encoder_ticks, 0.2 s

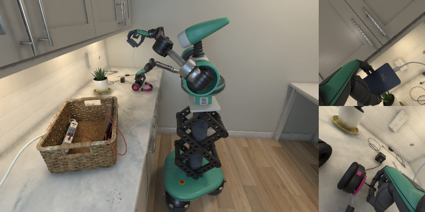R joints 5 52 8 121 38 -78 30, 481 -371 925, 6 -2 -100, 98 -17 6, 0, tips 18 36 106, 19 54 108, 7 45 62, -10 42 56, -22 42 51. L joints 131 -21 -87 66 43 -88 84, 496 -259 1296, 69 -1 -73, -72 4 -69, 65, tips 14 -5 124, 24 -85 125, 6 -85 125, -10 -43 56, -22 -42 51. Torso joints 258. Base. Camera 211 1142 1494, 5 -88 -47, -100 -6 1
2106,2642,2134,3426,2478,1166,2384,0,18,36,106,19,54,108,7,45,62,-10,42,56,-22,42,51,3534,1806,1062,2794,2533,1049,3003,65,14,-5,124,24,-85,125,6,-85,125,-10,-43,56,-22,-42,51,258,0,0,2048

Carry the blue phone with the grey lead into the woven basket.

2097,2636,2128,3424,2467,1176,2387,0,18,41,104,20,48,105,7,45,62,-10,42,56,-21,42,50,3534,1807,1062,2795,2533,1048,3003,51,17,-32,122,23,-72,124,6,-74,124,-10,-44,56,-21,-42,51,258,0,0,2048
